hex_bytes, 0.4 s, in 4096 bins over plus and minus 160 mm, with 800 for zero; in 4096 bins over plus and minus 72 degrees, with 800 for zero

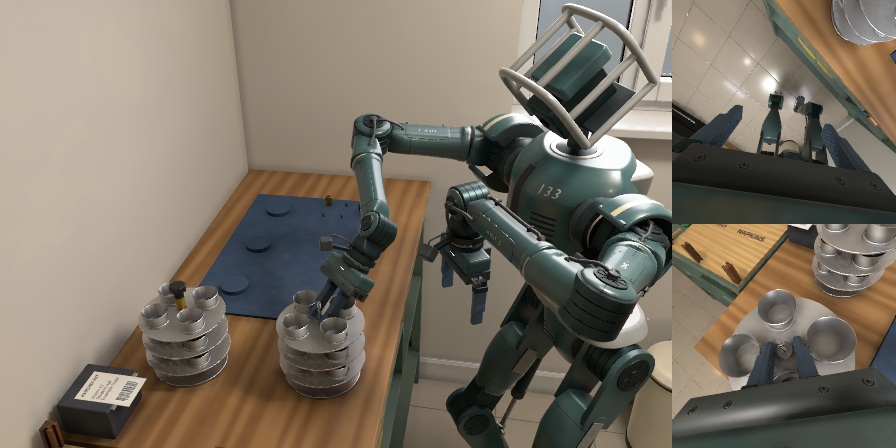R -62 869 1102, -58 73 -36, -54 -1 84, 27. L 207 786 1037, 0 100 0, -30 0 95, 110. Base. Camera 1021, -2 51 86, 100 4 0

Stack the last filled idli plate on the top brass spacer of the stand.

7F97FF7C08007FA800AAA800800800800800800000800800800
